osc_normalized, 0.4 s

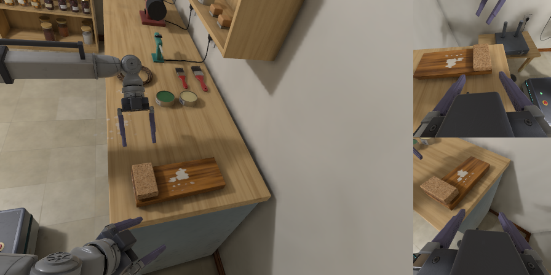R 820 -269 96, 63 36 -69, 50 -87 0, 80. L 829 26 104, 4 -75 -66, -100 -5 0, 80. Camera 774 -450 676, 36 59 -72, 93 -29 23

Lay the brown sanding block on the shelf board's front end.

[0.000, 0.004, 0.001, 0.000, 0.000, 0.000, -1.00, -0.006, 0.175, 0.003, 0.000, 0.000, 0.000, -1.00]
